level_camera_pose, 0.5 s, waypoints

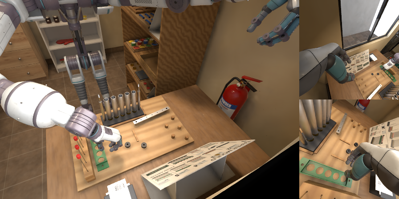R -176 711 382, -25 97 -8, 92 26 30, 22, tips 21 37 153, 34 79 155, 9 79 155. L 370 210 537, -53 85 4, -21 -18 96, 42, tips 22 -27 153, 30 -89 155, 6 -89 154. Base. Camera 807, 3 71 71, 100 -4 0
R456678346475597492592526530022t500500500i500500500m500500500 L593553384447585504479482596042t500500500i500500500m500500500 B500500500

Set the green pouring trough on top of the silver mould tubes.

R454685341475596489587528541023i500501500 L592553384448585504479483596042i500501500m500499501
